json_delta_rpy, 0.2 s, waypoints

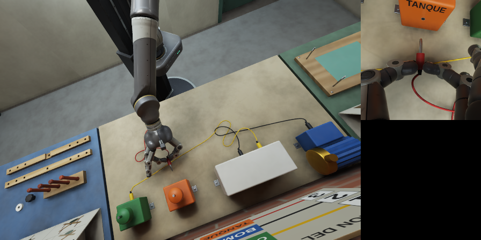R 479 -505 59, 42 -45 -79, -60 -79 13, 8, tips 0 -18 158, 30 94 177, 0 14 160, -30 94 176. Base. Camera 687 -518 761, -33 26 -91, 85 50 -16

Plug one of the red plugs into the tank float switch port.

{"arm": {"position": {"x": 16.1, "y": -10.9, "z": -9.1}, "rotation": {"roll": -0.5, "pitch": 0.2, "yaw": -1.3}, "grip": 0.00, "thumb": {"thumb_x": 0.0, "thumb_y": 12.0, "thumb_z": -7.2}, "index": {"index_x": 0.0, "index_y": -0.3, "index_z": 0.4}, "middle": {"middle_x": 0.0, "middle_y": -18.8, "middle_z": -11.3}, "ring": {"ring_x": 0.0, "ring_y": -0.1, "ring_z": -0.3}}}
